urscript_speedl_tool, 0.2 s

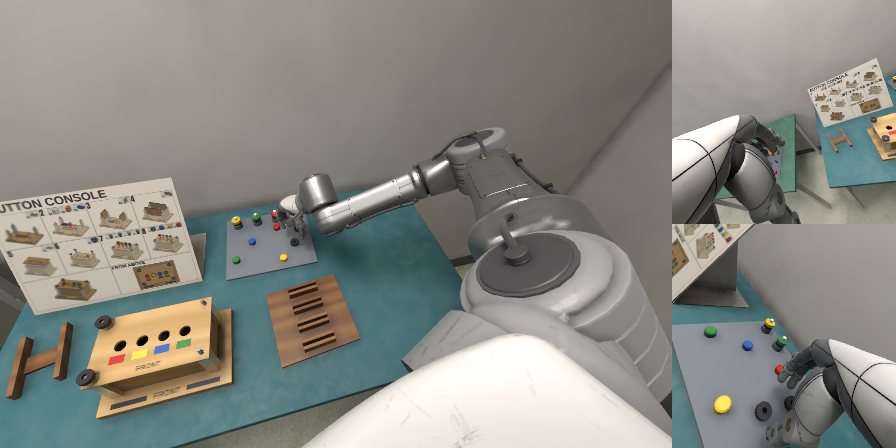R -128 637 568, 0 100 0, -70 0 72, 54, tips 13 16 134, 26 86 136, 7 86 135, -11 43 71. L -610 137 -160, 0 100 0, 62 0 -79, 104, tips 9 10 133, 25 -112 135, 7 -113 135, -11 -113 131. Base. Head -38 47. Camera 1516, 0 73 68, 100 0 0

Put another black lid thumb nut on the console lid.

speedl(in_tool([-0.001, 0.002, 0.004, 0.00, 0.00, 0.00]), a=5) # right
rq_move(129) # right
set_thumb([-0.001, 0.015, 0.000]) # right
set_index([0.000, -0.011, 0.000]) # right
set_middle([0.000, -0.010, 0.000]) # right
set_ring([0.000, 0.000, 0.000]) # right
speedl(in_tool([0.000, 0.000, 0.000, 0.00, 0.00, 0.00]), a=5) # left
rq_move(0) # left
set_thumb([0.000, 0.000, 0.000]) # left
set_index([0.000, 0.000, 0.000]) # left
set_middle([0.000, 0.000, 0.000]) # left
set_ring([0.000, 0.000, 0.000]) # left
set_base([0.000, 0.000, 0.00])
set_head([0.00, 0.00])
